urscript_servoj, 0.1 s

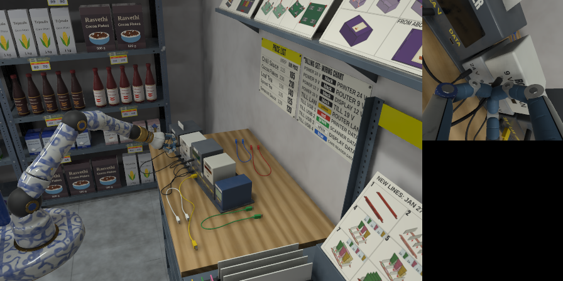R joints -28 43 3 83 -92 22 165, 740 284 962, 84 6 -54, 34 -84 42, 0, tips 0 -9 134, 3 3 132, -10 6 135. Torso joints 478. Base. Camera 262 -1183 1790, 38 80 -46, 90 -43 -2
servoj([-0.4840, 0.7540, 0.0518, 1.4405, -1.5983, 0.3900, 2.8712])
rq_move(254)
set_thumb([0.000, -0.009, 0.134])
set_index([0.003, 0.003, 0.132])
set_middle([-0.010, 0.006, 0.135])
set_torso([0.478])
set_base([0.000, 0.000, 0.0000])

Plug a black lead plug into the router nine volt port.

servoj([-0.4766, 0.7676, 0.0572, 1.4177, -1.5767, 0.3893, 2.8430])
rq_move(255)
set_thumb([0.000, 0.003, 0.125])
set_index([-0.008, -0.005, 0.122])
set_middle([0.006, -0.003, 0.122])
set_base([0.000, 0.000, -0.0001])
